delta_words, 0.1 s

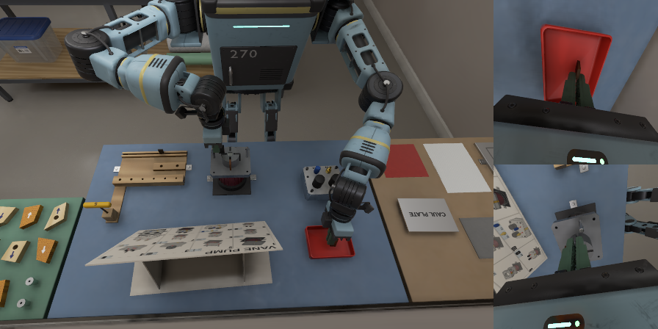R -82 621 440, 0 100 -1, -4 1 100, 4. L 281 785 204, 0 94 -34, -3 -34 -94, 4. Base. Camera 1643, 2 85 52, 100 -2 0

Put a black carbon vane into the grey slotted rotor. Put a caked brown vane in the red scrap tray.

R down 4 near 1 tipaway 0 close 4 L down 5 tipaway 0 close 4 B500500500
